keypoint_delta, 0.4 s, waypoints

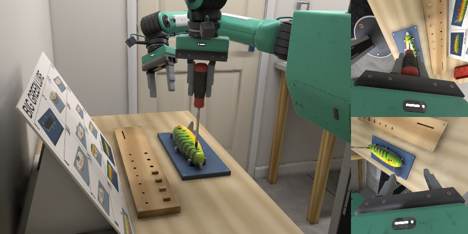R -31 276 991, 13 86 -49, -68 44 59, 70. L 62 206 750, 0 100 0, -98 0 18, 29. Base. Camera 387, 1 34 94, 100 -3 0

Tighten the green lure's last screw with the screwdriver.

R500500501 L501504501510500498490499502 B500500500
